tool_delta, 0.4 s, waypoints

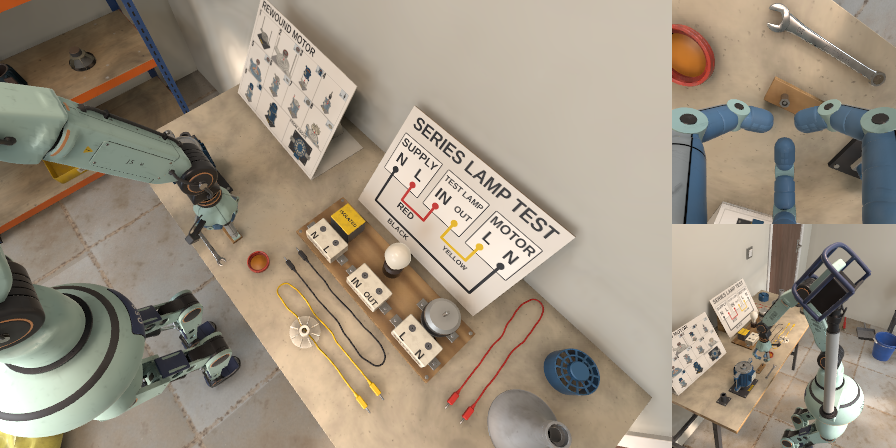R -272 802 373, -1 100 0, -62 0 78, 21, tips 0 -18 133, 16 9 133, -15 10 133. Base. Camera 865, 0 90 43, 100 0 0

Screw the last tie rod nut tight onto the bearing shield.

R501501542501499497500t500499500i500500500m500500500
